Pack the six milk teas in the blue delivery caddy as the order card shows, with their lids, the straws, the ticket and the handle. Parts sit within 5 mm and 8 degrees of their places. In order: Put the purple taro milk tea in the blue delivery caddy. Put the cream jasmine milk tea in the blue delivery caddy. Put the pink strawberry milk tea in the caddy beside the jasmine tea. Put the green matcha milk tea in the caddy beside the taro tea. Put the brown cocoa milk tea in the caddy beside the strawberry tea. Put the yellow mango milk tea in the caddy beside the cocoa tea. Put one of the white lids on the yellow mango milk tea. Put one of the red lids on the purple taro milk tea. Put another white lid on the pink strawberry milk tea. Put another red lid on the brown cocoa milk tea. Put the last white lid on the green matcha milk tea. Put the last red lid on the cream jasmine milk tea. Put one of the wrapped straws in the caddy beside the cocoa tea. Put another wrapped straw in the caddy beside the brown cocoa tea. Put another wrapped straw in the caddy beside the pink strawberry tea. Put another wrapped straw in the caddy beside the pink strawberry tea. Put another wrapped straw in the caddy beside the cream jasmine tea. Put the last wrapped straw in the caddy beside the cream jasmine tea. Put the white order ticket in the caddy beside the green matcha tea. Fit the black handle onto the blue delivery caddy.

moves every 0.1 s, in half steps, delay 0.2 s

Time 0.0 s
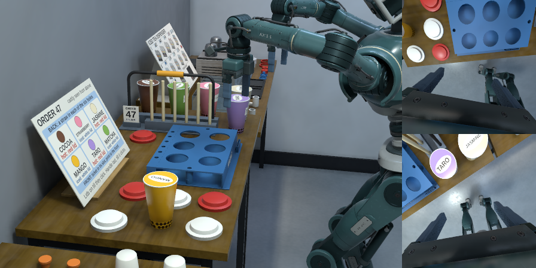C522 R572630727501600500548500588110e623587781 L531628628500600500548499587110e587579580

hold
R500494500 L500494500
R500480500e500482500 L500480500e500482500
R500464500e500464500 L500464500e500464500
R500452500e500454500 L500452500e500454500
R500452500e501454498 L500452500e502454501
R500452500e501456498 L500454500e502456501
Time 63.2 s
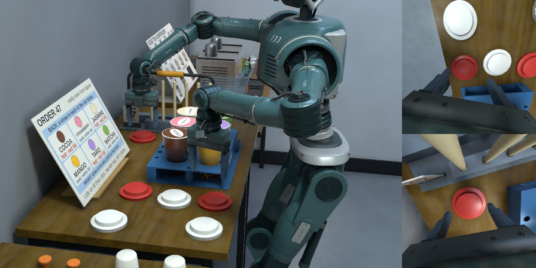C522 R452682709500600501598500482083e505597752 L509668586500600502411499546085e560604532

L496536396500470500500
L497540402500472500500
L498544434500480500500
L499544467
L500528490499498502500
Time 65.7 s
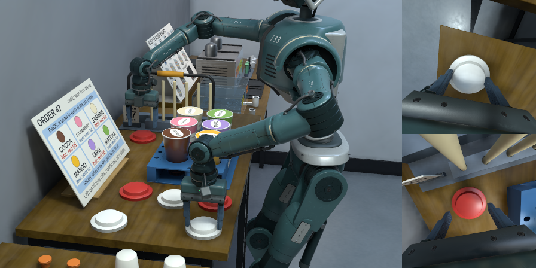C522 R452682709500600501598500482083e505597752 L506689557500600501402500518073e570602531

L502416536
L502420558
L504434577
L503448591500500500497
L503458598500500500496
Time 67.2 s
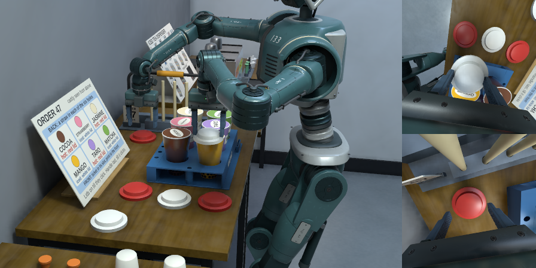C522 R452682709500600501598500482083e505597752 L510648619499600502402499517067e533604544

L502514518
hold
L500500500500500500508
L500500500
hold
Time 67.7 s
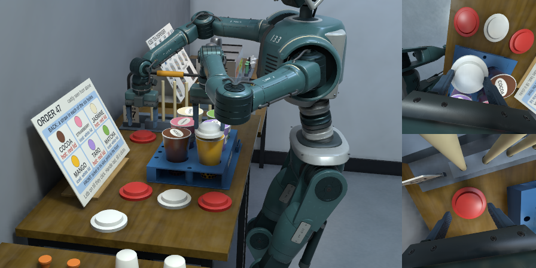C522 R452682709500600501598500482083e505597752 L511649626500600502401499517067e523604552

hold
hold
hold
hold
L500504517498500503500
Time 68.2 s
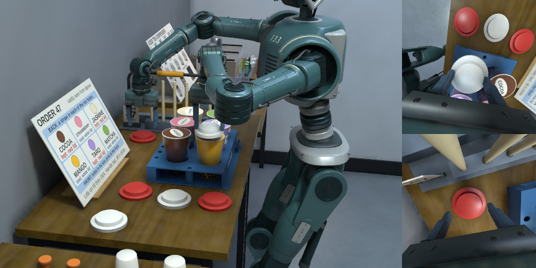C522 R452682709500600501598500482083e505597752 L511649627500600502401499517067e523604552

L503508534
L504512540498500503500
L502514531
L503518517
L501520506503500500509
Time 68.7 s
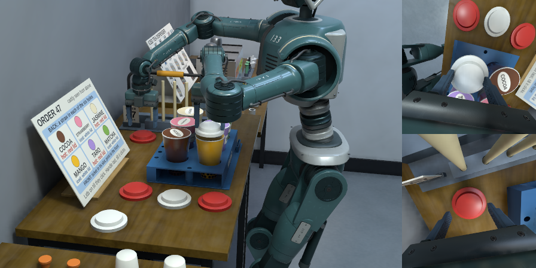C522 R452682709500600501598500482083e505597752 L511650632498600500401498517067e518605557

L500520500502500501509
L500520500500500500509
L500522500500500500509
L500528500500500500509
L498530499
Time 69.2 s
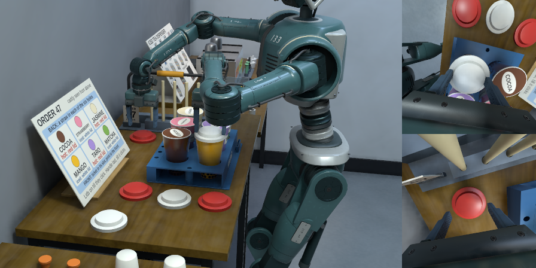C522 R452682709500600501598500482083e505597752 L511655634497600501401497517073e517608559

L498534499499502502509
L498534499
L498530499
L498512499
L498494499500500503500
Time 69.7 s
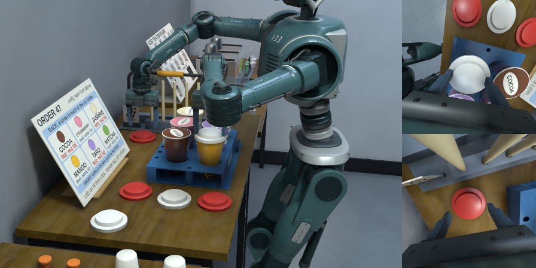C522 R452682709500600501598500482083e505597752 L512656634498600500402498517074e517608559

L498490499
L500490500
hold
L500496500
L500498500500500500497
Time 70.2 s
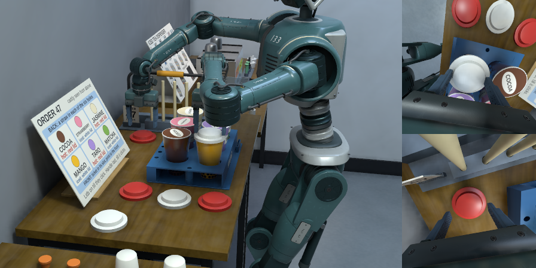C522 R452682709500600501598500482083e505597752 L512655634497600501402497517073e517608559

L500500500500500500496
hold
hold
L500500500500500500512
hold
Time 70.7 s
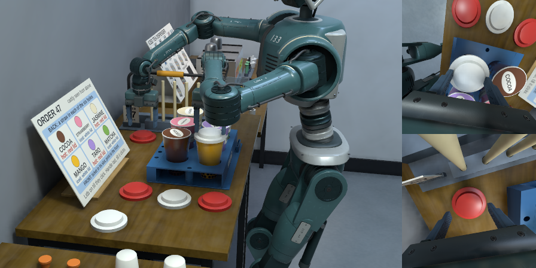C522 R452682709500600501598500482083e505597752 L512655634497600501402497517071e517608559

hold
hold
L500490497
L501472496500502500500
L501470474501510498500
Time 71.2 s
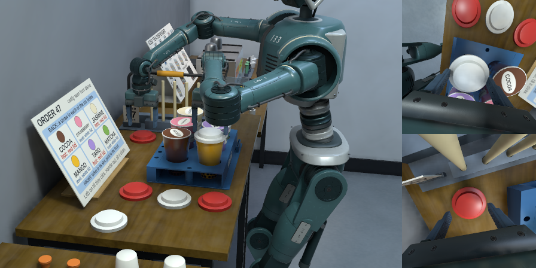C522 R452682709500600501598500482083e505597752 L512655634497600501402497517083e517608559

L506490437500522497500
L508510410498530499500
L510522401500536500500
L508528400501536498500
L507532401498536499500
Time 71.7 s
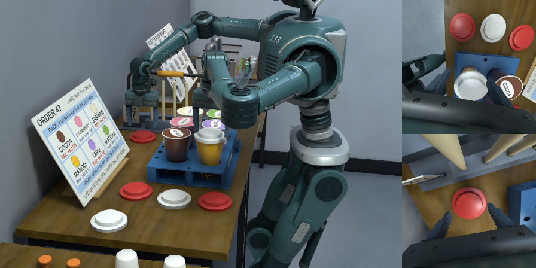C522 R452682709500600501598500482083e505597752 L512652620498600501406498534083e527605549

L508544410498534499500
L507560421498528499500
L507578436498522499500
L503588458500516500500
L502584477500510500500
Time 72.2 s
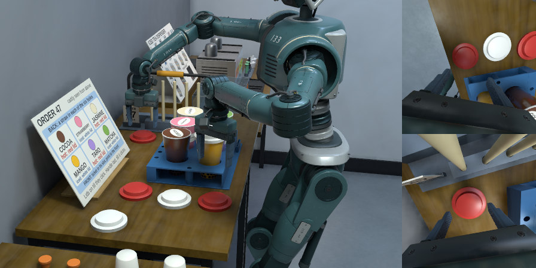C522 R452682709500600501598500482083e505597752 L514664596498600501420498560083e555604534

L500566490
L500540497
L500516500
hold
hold
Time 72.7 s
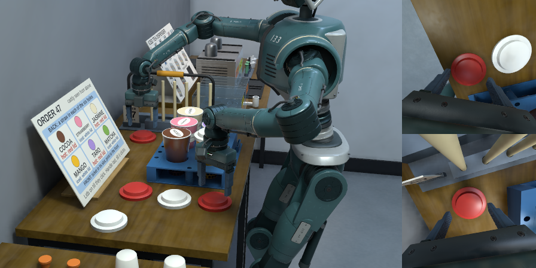C522 R452682709500600501598500482083e505597752 L514681592499600501424498564083e559607533

L500518500
L502536501500500500497
L503542500
L502538501499500502497e488506503
L502524501
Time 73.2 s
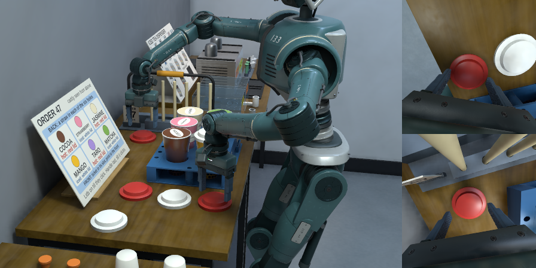C522 R452682709500600501598500482083e505597752 L514686592499600501423498564080e558609533

L500508500
L500508500500500500497
hold
L500508500500500500497
hold
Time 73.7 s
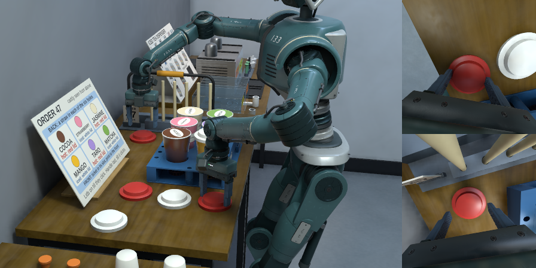C522 R452682709500600501598500482083e505597752 L514689592498600500423498564075e556609534

L500496500
L500476500
L500442500
L500410500
L499392502501500498497
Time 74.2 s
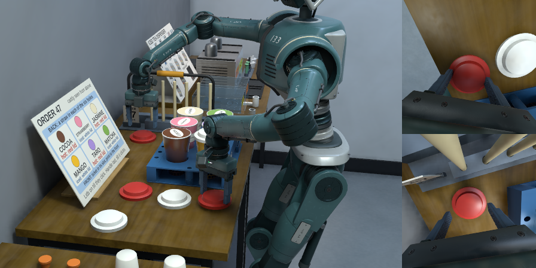C522 R452682709501600501598500482083e505597752 L514688592498600500423498564074e557609533

L499388504501498498496
L499392519500496500508
L501402540500490500508
L499418566500484500500
L497446589500478500500e396498536
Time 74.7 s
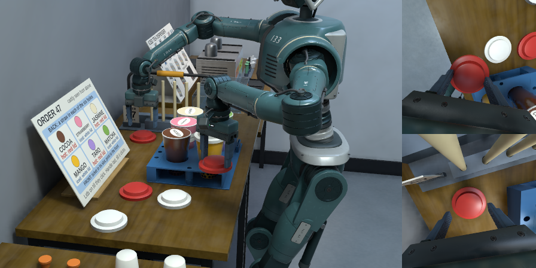C522 R452682709500600501598500482083e505597752 L515661593498600501423498563071e560602532

L496472605500474500508e377500552
L497490611500472500500
L497498611502472501500
L497500611502472501500
L498502612502472501508
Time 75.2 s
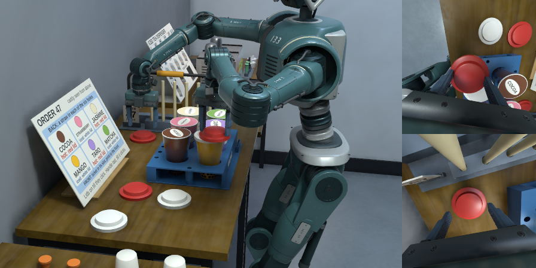C522 R452682709500600501598500482083e505597752 L515648620498600500410498544070e532602544

L498502612502472501500
L499502598502476501500
L500502576502480501500
L501502547503486500500
L499500519503494500508
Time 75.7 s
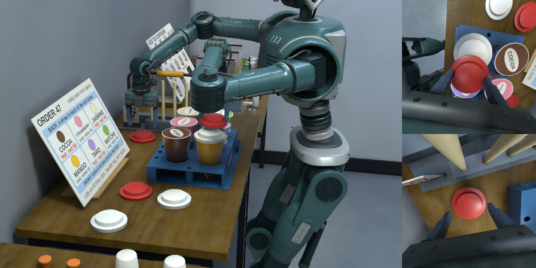C522 R452682709500600501598500482083e505597752 L515648648498600500402498522069e508604571

hold
L500500500
hold
hold
hold
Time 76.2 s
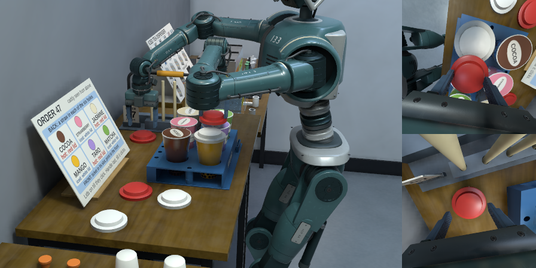C522 R452682709500600501598500482083e505597752 L514648652498600501402498517068e505604577

L507504515498500499500
L511508530e486496539
L512514535498500499500
L509518529
L505522513
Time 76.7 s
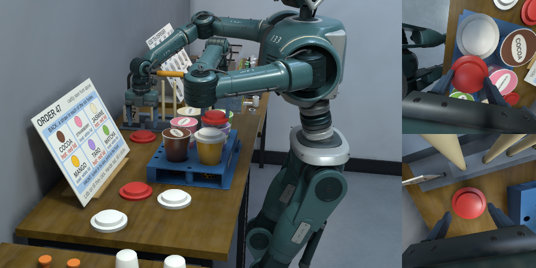C522 R452682709500600501598500482083e505597752 L516649656499600500402499517068e504604581

L501522506501500498509
L500520500500500500509
L500520500500500500509
L500522500500500500509
L501528498500500500509
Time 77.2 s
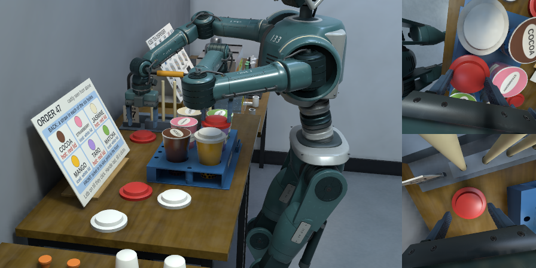C522 R452682709500600501598500482083e505597752 L517655659499600500402499517072e503607585

L500532500
L500534500500500500509
hold
L501532498
L501512498
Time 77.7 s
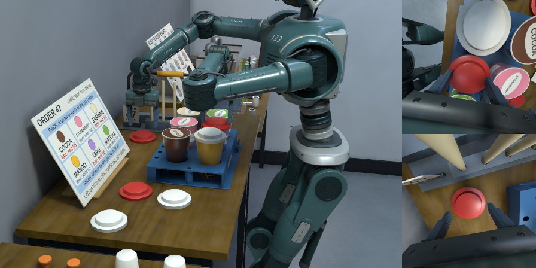C522 R452681709500600501598500482083e505597752 L517656659499600501402499517074e503608585

L500494500
L500490500
hold
hold
L500496500
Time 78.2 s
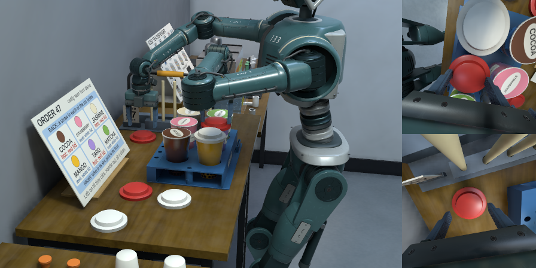C522 R452682709501600501598500482083e505597752 L517656659499600500402499517075e503608585

L500498500500500500497
L500500500500500500496
hold
hold
L500500500500500500512
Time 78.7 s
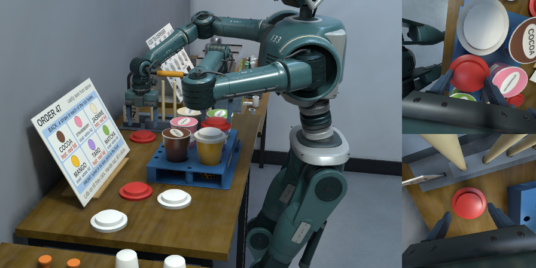C522 R452682709500600501598500482083e505597752 L517655659499600500402499517071e503607585

hold
hold
hold
L500488497
L497468493
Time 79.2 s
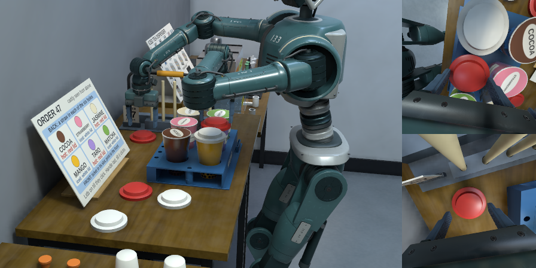C522 R452682709500600501598500482083e505597752 L517655659499600500402499517083e503607585

L487466471
L469482433
L457500405500500497500
L453506397
L455508399
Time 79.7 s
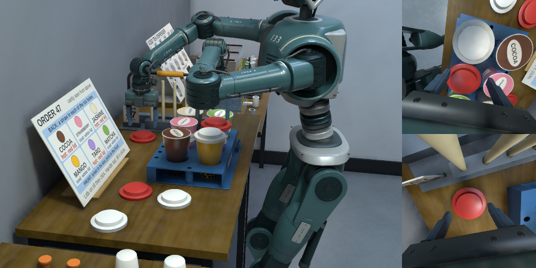C522 R452682709500600501598500482083e505597752 L512649649499600500402499517083e505604577

L454508400500502500500
L453510397
L451510396
L453512397500500500500
L454518400
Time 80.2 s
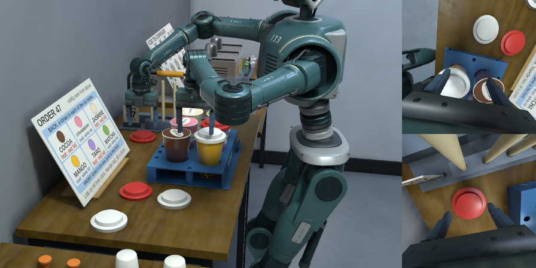C522 R452682709500600501598500482083e505597752 L501651625500600501402500518083e523605552

L459538406
L464560423
L475584443
L484600464
L494596484e499522504
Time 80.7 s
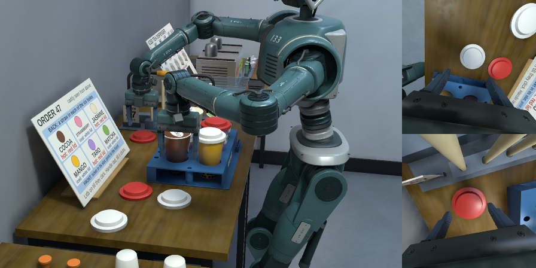C522 R452682709500600501598500482083e505597752 L488662598500600501402500518083e537606541

L498576496500500500500
L500546500
L502520501
hold
hold
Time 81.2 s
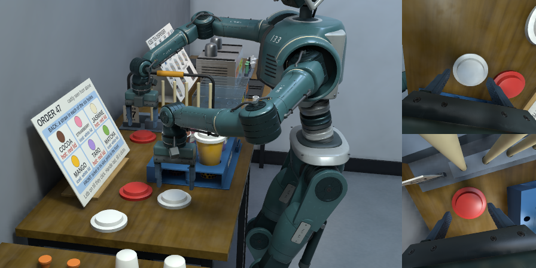C522 R452682709500600501598500482083e505597752 L486681595500600501402500518083e538612542

hold
hold
L499502502500494500500
L497506500500488500500
L497512500500480500500
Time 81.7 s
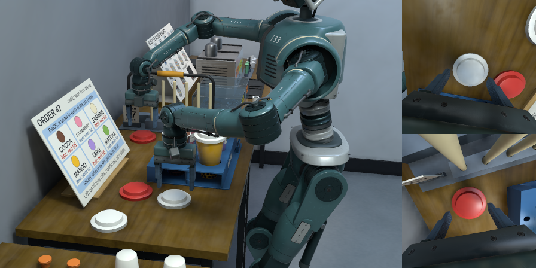C522 R452682709500600501598500482083e505597752 L486681595500600501402500518083e538612542

L496514502499472502500
L496516502499472502500
L497518500500476500497
L498524499498486499496
L499528502500494500497
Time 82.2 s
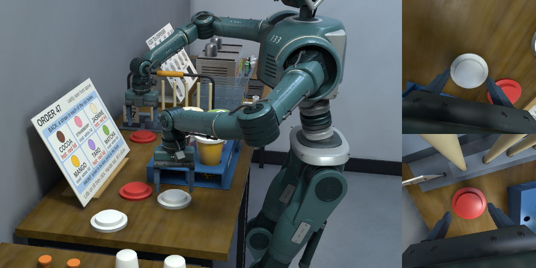C522 R452682709500600501598500482083e505597752 L485685595499600501400499497083e538613542

L499520502500500500500
hold
hold
L501500498500500500497
hold
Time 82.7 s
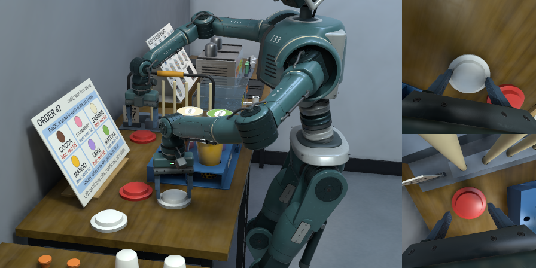C522 R452682709500600501598500482083e505597752 L485689596500600500400500492077e537616543

L500500500500500500497
hold
L500498500
L500478500
L500454500500500500497
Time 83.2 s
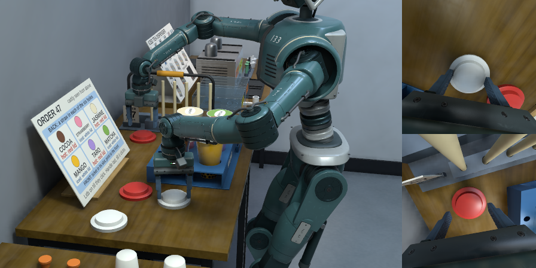C522 R452682709500600501598500482083e505597752 L485689595500600500400500492073e537615543

L499422502500500500496
L499400504500500500508
L500392510500500500508
L500394520500502500500
L501406543500506500500e468468517
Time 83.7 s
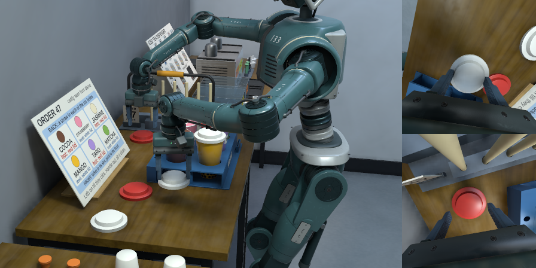C522 R452682709500600501598500482083e505597752 L485674596499600500400499493070e538611542

L503420568500508500508
L505444590500510500500
L506466601501512498500
L508478609500514500500
L507486611500514500508
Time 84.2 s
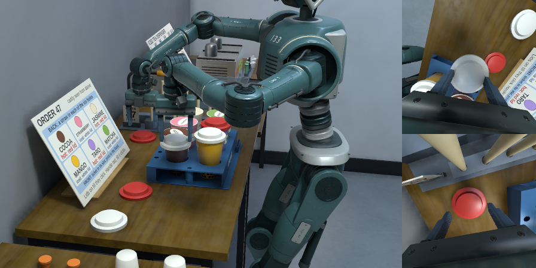C522 R452682709500600501598500482083e505597752 L487650612499600500400499499068e529604547

L507488611500514500500
L506488608500514500500
L506488608502514501500
L507490606502512501500e454490588
L506506578500508500508e469492567
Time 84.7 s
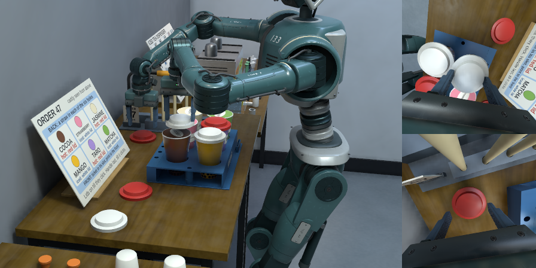C522 R452682709500600501598500482083e505597752 L489646641500600500401500512067e511603567

L503520544500506500500e485504538
L500518517
L499506504
hold
hold
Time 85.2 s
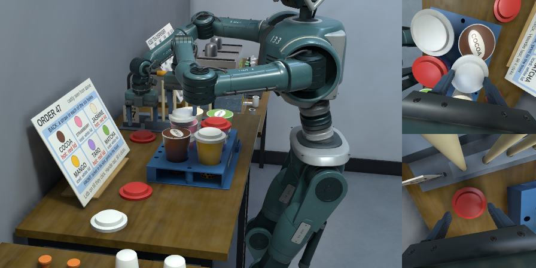C522 R452682709500600501598500482083e505597752 L490648656500600500402500518066e503603582

L500500500
hold
hold
L502504518503500500500
L503508534506500499500
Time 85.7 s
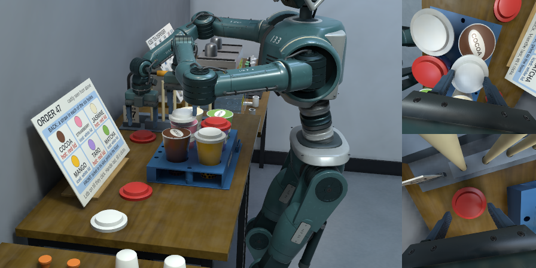C522 R452682709500600501598500482083e505597752 L490648656500600500402500518066e503603582

L503514537
L503518530502500501500
L503520517
L501522506500500500509
L500522500500500500509
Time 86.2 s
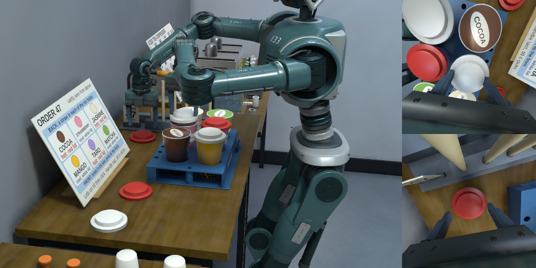C522 R452682709500600501598500482083e505597752 L491651664500600503402499519068e502605587

L498520499500500500509
L500520500500500500509
L500528500500500500509
L500530500
L500534500500500500509
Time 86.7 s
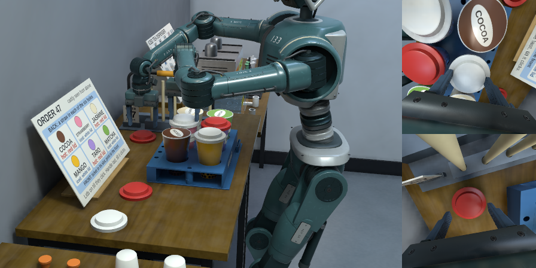C522 R452682709500600501598500482083e505597752 L491656664500600503402499519073e502607588

L500534500
L500530500
L498512499
L498494499
L500488500
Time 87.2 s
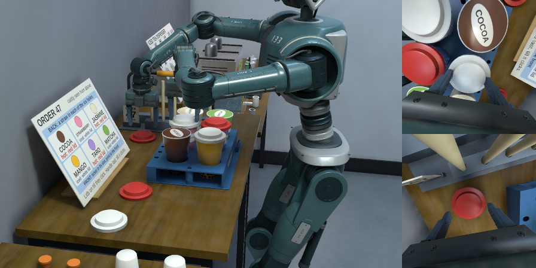C522 R452682709500600501598500482083e505597752 L491656664500600503402499519073e502608588

hold
hold
L498498499500500500497
L498500499
hold
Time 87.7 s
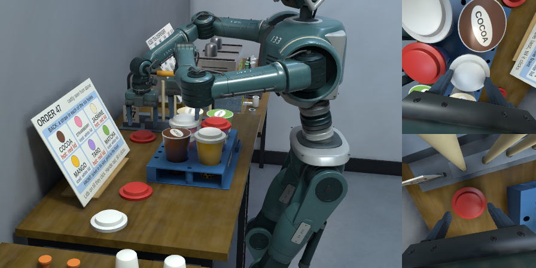C522 R452682709500600501598500482083e505597752 L491654664499600503402499519072e502607588

hold
hold
L500500500500500500513
hold
hold
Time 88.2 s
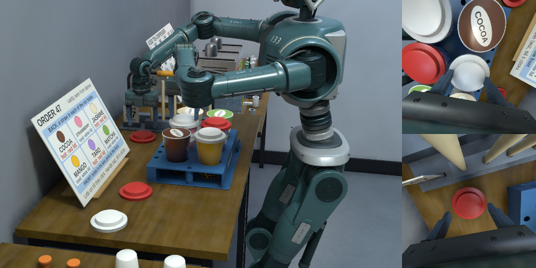C522 R452682709500600501598500482083e505597752 L491654664500600503402499519070e502607588

hold
L498490499
L498472496
L486468475
L469486443498500499500
